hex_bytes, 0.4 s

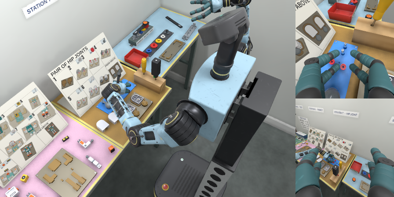R 213 636 1046, -95 29 8, 7 -7 100, 112, tips 19 -66 131, 19 66 131, -19 66 131, -19 -66 131. L -142 1088 952, 21 64 74, 96 -1 -27, 22, tips 19 20 130, 19 -19 130, -19 -19 130, -19 19 130. Base. Camera 1155, 0 79 62, 100 0 0

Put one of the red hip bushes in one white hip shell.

8008008008008008000008008008008008008008008008008008008007F4802812800800800C2380086782980075883C80076583B8008A5837800800800
